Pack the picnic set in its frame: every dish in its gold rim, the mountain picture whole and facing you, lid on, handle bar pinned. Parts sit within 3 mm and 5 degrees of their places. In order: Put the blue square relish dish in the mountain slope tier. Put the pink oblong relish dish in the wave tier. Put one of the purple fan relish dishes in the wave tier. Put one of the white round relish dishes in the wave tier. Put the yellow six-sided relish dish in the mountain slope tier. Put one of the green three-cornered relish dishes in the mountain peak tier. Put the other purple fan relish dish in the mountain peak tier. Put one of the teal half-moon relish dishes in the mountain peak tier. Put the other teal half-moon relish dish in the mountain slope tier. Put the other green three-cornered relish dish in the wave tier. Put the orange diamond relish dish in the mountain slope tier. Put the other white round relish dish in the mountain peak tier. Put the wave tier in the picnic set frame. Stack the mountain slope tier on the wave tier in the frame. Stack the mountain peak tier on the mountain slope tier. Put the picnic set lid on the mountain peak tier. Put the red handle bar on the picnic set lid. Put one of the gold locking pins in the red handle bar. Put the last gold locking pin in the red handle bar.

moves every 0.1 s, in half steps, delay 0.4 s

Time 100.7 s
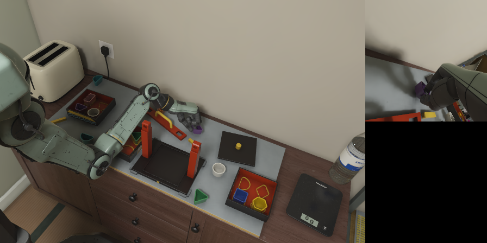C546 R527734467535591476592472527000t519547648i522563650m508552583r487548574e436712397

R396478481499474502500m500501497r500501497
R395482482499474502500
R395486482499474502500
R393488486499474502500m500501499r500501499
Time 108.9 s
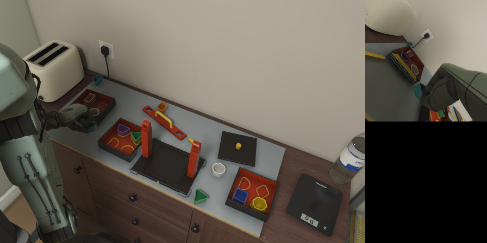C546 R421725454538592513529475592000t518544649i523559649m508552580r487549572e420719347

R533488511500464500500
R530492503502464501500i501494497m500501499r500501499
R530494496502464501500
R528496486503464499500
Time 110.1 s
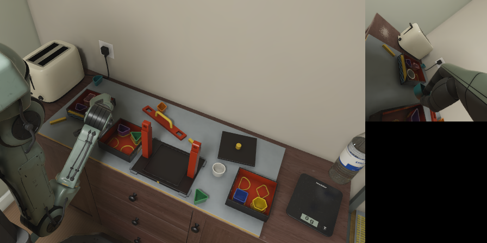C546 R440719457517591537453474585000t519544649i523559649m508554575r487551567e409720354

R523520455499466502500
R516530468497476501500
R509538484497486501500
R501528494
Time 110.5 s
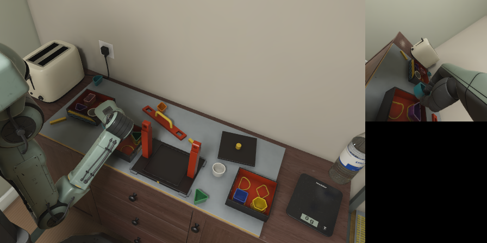C546 R446719448505591542431473567000t519544649i523559649m508554575r487551567e413721360

hold
hold
hold
R497508501497508498500
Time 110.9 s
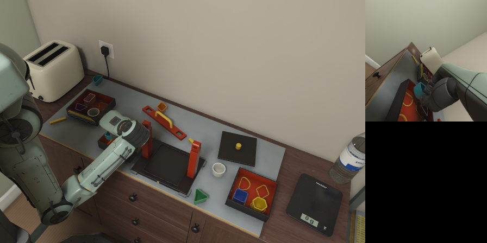C546 R448726442498591542422472556000t519544649i523559649m508554575r487551567e414721361

R494520503493514496500t505516495i501495498
R494536503493512496500
R496548503497508498500
R500540500
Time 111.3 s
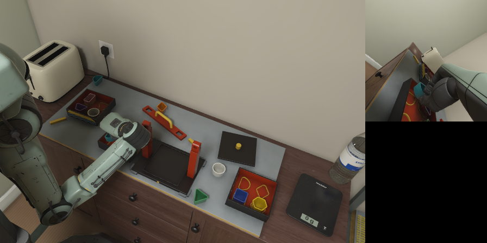C546 R448726442498591541422473557000t519544649i523559649m508554575r487551567e413721360

R501526498
hold
R500502500
hold
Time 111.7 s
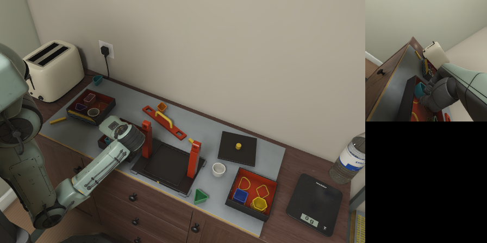C546 R447735442503593538427477564000t520544649i523559649m508554575r487551567e408720356

hold
Rt502508498i500497499
Rt500499500i500501500
hold
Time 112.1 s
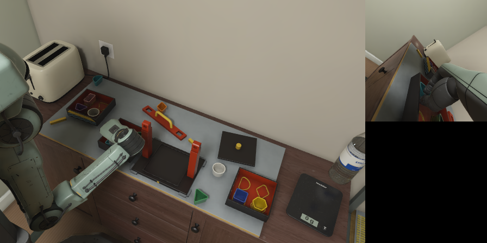C546 R447737442503593538427477564000t520544649i523560649m508554575r487551567e408720356

hold
Rt501501500i500502501
Rt501500499i500503501
Rt501497499i499508502m500500501r500500501
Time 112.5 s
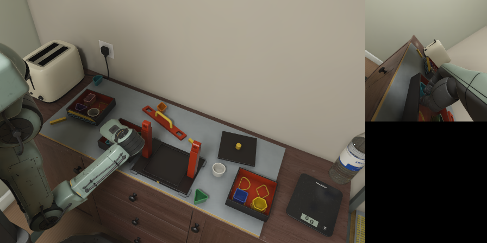C546 R447737442503593538427477564000t520541649i523559649m508554575r487551567e408720356

Rt500493499i497516501m500499506r500498506
Ri497520501m500499507r500497508
Rt500498500i499508499m500500507r500497508
Rt500501500i500500499m500500503r500499506
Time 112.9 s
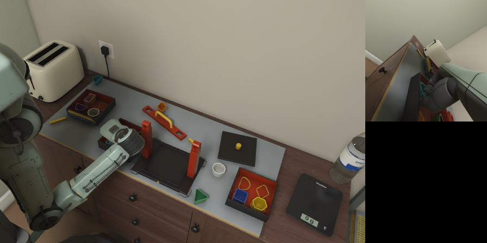C546 R447737442503593538427477564000t520540649i523561650m508554575r487551567e408720356

Rt500503500m500500503r500500504
Rt500503501m500500503
Rt500503500i500499500r500500502
Rt500503500m499500503
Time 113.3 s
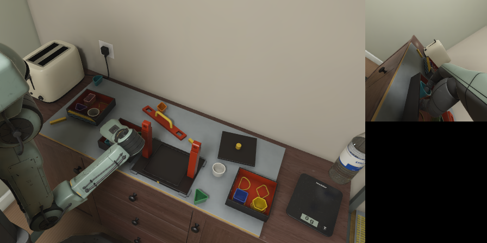C546 R448737442503593538427477564009t520535648i521575651m508553583r487548577e408720356

hold
Rm500500502
Rm500500502
hold
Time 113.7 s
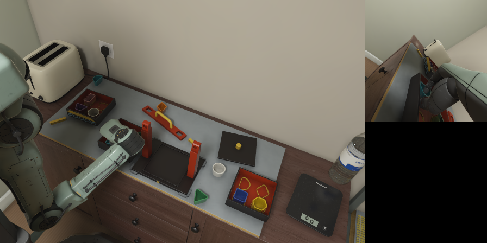C546 R448737442503593538427477564003t520540649i521573650m508553588r487548580e408720356

hold
R500478500t500497500i500503500
R497454505
R490448531497498501500
R478454559496498503500
R470470582498496503500
R466486598498494503500
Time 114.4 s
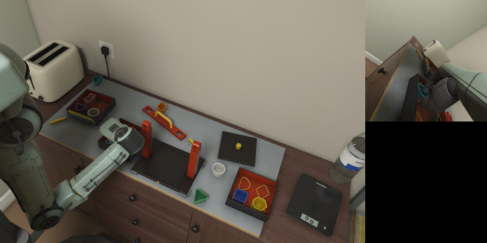C546 R447734442503592538427477564005t520539649i521574650m508553589r487548580e408720356

R462494605498494503500
R461496606498496503500
R462498605498496503500
R462498605498494503500
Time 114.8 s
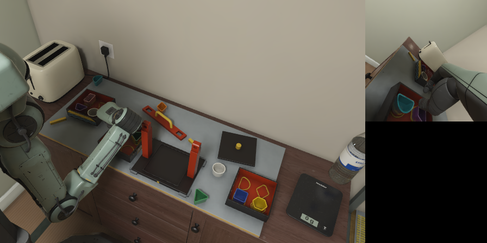C546 R441725459501594535425477562008t520537649i521575650m508553590r487548580e420720367

R464498606500494504500
R464500606500496504500
R462502605499496502500
R462502605499494502500
